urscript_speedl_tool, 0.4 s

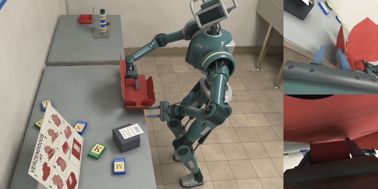R -28 1167 1574, 7 51 -86, 100 1 8, 81. L 90 1121 1278, -94 29 16, -5 -60 80, 35. Base. Camera 1985, 3 61 79, 100 -4 0

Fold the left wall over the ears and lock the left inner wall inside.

speedl(in_tool([0.000, 0.000, 0.000, 0.00, 0.00, 0.00]), a=5) # right
rq_move(67) # right
speedl(in_tool([-0.040, 0.111, 0.022, -0.19, 0.47, -0.72]), a=5) # left
rq_move(107) # left
set_base([0.000, 0.000, 0.000])
